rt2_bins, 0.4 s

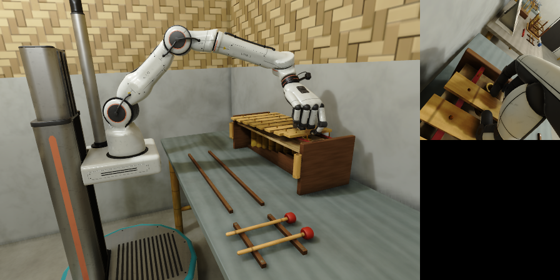R 716 -314 180, 2 0 -100, 2 -100 0, 19, tips 25 39 155, 25 94 156, 9 64 89, -15 61 79, -31 59 72. Base. Camera 111 -1031 434, 28 91 -29, 95 -31 -4

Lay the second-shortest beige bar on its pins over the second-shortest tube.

0 128 128 128 128 128 128 212 127 116 132 127 138 131 128 128 128 128 128 128 127 128 129 128 128 128
